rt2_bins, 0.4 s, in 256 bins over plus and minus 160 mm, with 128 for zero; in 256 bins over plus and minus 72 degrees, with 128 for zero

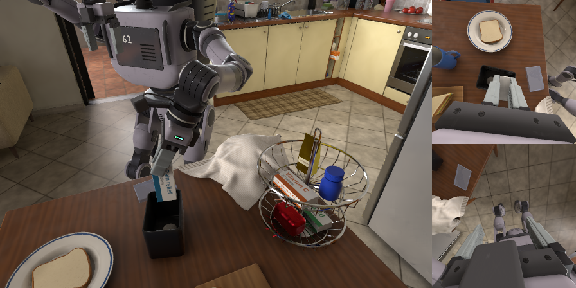R 338 45 377, 0 0 -100, 0 -100 0, 94. L 606 396 214, 27 -40 -88, -83 -55 -1, 21. Camera 967 703 568, -76 -35 -55, -41 91 -2

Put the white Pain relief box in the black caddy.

0 128 128 128 128 128 128 0 128 127 87 128 128 128 208
